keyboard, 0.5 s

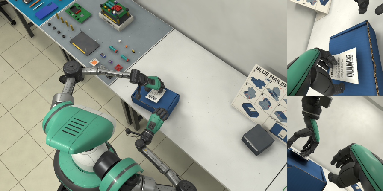R -21 1571 755, 44 56 70, 30 -83 47, 20, tips 15 29 124, 21 64 126, 4 64 125, -12 65 121, -28 67 110. L -58 1604 918, -7 97 22, -100 -8 1, 50, tips 15 -14 124, 21 -80 125, 4 -79 125, -12 -80 122, -27 -82 109. Base. Camera 1699, -6 87 48, 100 7 0

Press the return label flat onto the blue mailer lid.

R> d32 r4 s29 i3 l2 L> z3 index 0 1 0
